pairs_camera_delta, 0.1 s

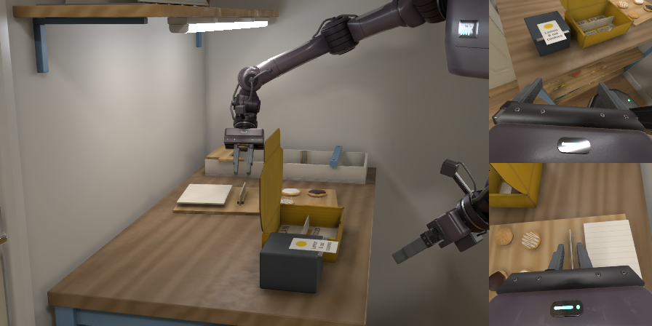R -6 19 1702, -6 91 -41, -99 -2 10, 24. L 315 154 1116, -57 52 64, 67 -15 72, 110. Base. Camera 509, 0 -97 -23

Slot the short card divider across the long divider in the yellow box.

R: position x=+0 y=+12 z=-1 | L: position x=+0 y=+0 z=+0 rotation rx=+0.0 ry=+0.0 rz=+0.1 | base forward=+0 left=+0 turn_left=+0.0
